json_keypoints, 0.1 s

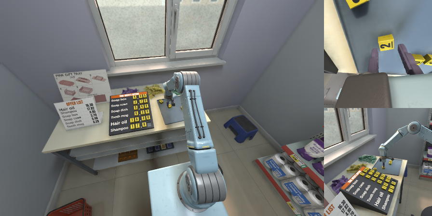R 677 -26 51, 0 0 -100, 38 -93 0, 41. Camera 18 168 732, 67 -14 -73, -21 -98 0
{"arm": {"points": [676.7, -26.2, 170.8, 665.4, 2.1, 50.7, 688.7, -54.7, 50.8]}}

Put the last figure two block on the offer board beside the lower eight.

{"arm": {"points": [676.6, -26.2, 163.8, 665.4, 2.1, 43.7, 688.7, -54.7, 43.9]}}
